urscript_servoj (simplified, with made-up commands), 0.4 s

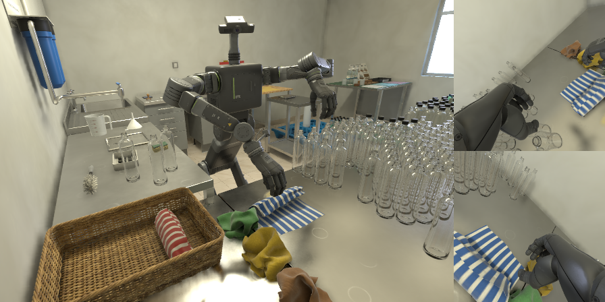R joints 95 48 -120 83 71 -29 41, 595 -290 150, 4 3 -100, 98 18 4, 32, tips 20 25 125, 21 75 126, 4 71 126, -13 71 122, -27 73 110. L joints 98 23 -84 93 66 -78 59, 537 17 353, 0 0 -100, -98 22 0, 31, tips 15 -24 124, 21 -70 125, 4 -70 125, -13 -70 122, -28 -72 110. Torso joints 361. Base. Camera 1121 -832 604, -77 52 -38, 57 82 -4
right: servoj([1.6594, 0.8408, -2.0999, 1.4400, 1.2363, -0.5023, 0.7222])
right: rq_move(169)
right: set_thumb([0.020, 0.025, 0.125])
right: set_index([0.021, 0.075, 0.126])
right: set_middle([0.004, 0.071, 0.126])
right: set_ring([-0.013, 0.071, 0.122])
right: set_little([-0.027, 0.073, 0.110])
left: servoj([1.7055, 0.3994, -1.4741, 1.6194, 1.1501, -1.3619, 1.0342])
left: rq_move(173)
left: set_thumb([0.015, -0.024, 0.124])
left: set_index([0.021, -0.070, 0.125])
left: set_middle([0.004, -0.070, 0.125])
left: set_ring([-0.013, -0.070, 0.122])
left: set_little([-0.028, -0.072, 0.110])
set_torso([0.361])
set_base([0.000, 0.000, 0.0000])

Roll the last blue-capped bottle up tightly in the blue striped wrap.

right: rq_move(176)
right: set_thumb([0.058, 0.102, 0.075])
right: set_index([0.026, 0.142, 0.098])
right: set_middle([0.004, 0.149, 0.106])
right: set_ring([-0.018, 0.143, 0.099])
right: set_little([-0.039, 0.117, 0.091])
left: servoj([1.7053, 0.4005, -1.4740, 1.6209, 1.1499, -1.3620, 1.0345])
set_base([0.000, 0.000, 0.0001])
